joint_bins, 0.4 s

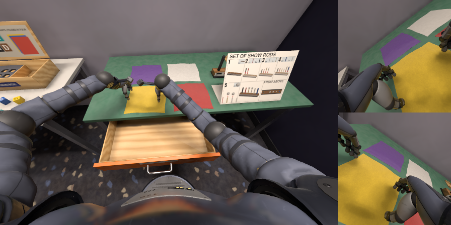R joints 45 -1 -44 79 6 -83 47, 629 34 866, 2 9 -100, 100 -3 1, 66, tips 15 6 124, 21 87 125, 4 87 125, -13 88 122, -27 90 109. L joints 69 45 -80 86 52 -53 50, 656 224 866, 1 -9 -100, -100 3 -1, 66, tips 15 -7 125, 21 -87 126, 4 -87 125, -12 -88 122, -27 -90 109. Torso joints 679. Base. Head -3 54. Camera 123 -3 1381, 58 -3 -81, -5 -100 0

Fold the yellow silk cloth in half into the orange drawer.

144 128 118 98 141 147 131 176 128 128 128 128 128 128 128 128 128 128 128 128 128 128 128 126 122 127 115 129 135 123 174 128 128 128 128 128 128 128 128 128 128 128 128 128 128 128 128 128 128 128 128 128
